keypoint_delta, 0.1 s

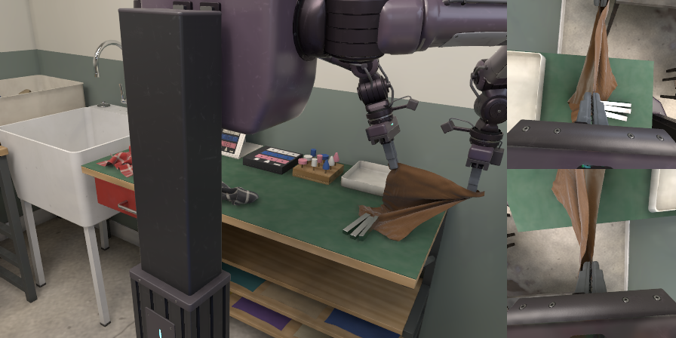R 554 423 929, -1 100 0, 54 0 84, 2. L 390 402 1038, 34 92 -22, -55 0 -84, 2. Base. Camera 1404, 1 38 92, 100 -2 0

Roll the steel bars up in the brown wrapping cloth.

R509503492504501504499500496 L508504493500498495505498503 B500500500
